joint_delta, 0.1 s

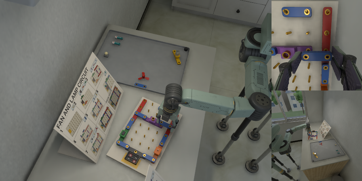R joints -98 96 82 89 84 98 110, 559 441 66, 0 0 -100, -98 20 0, 64. Torso joints 577. Base. Camera 555 1098 1227, 14 -56 -82, -96 -28 3

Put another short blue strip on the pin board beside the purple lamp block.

R498496504504504495499492 B500500500
